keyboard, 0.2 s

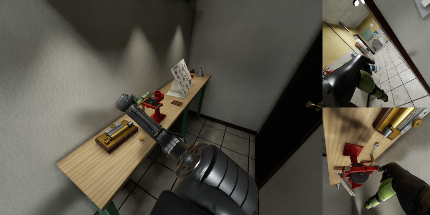R -107 387 670, 52 0 85, -56 76 34, 72, tips 15 -12 123, 14 107 123, 6 43 74, -10 40 66, -21 39 60. L -608 270 -123, -40 89 22, 77 46 -44, 72, tips 15 13 123, 15 -106 124, 6 -43 74, -10 -40 66, -22 -39 59. Base. Head -60 34. Camera 613, 0 56 83, 100 0 0

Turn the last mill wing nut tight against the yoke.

R> d7 f10 s4 x1
